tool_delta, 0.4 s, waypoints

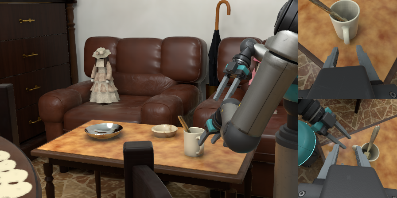R 252 326 1410, -52 74 -42, -63 0 78, 36. L 193 469 1359, -22 69 69, 95 0 31, 40. Camera 1007, -1 22 98, 100 3 0

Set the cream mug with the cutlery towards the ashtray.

R500500499499500500500 L495503454500500500500
